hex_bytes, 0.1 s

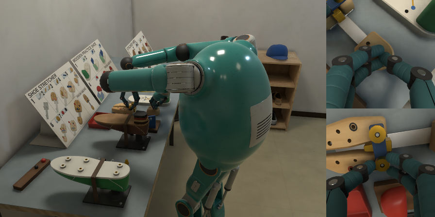R -182 778 1468, 1 100 -2, 95 -1 -31, 15, tips 0 -16 146, 12 16 147, -12 16 147. L -42 773 1453, -29 82 49, 86 0 50, 0, tips 0 6 145, 12 -3 146, -12 -3 146. Base. Camera 834, 0 48 88, 100 0 0

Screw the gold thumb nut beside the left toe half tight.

80A7FD7FE7ED802A65FFF80081C7F28007E57F18007E97F2800800800800800800FFF800800800800800800800800800800800800
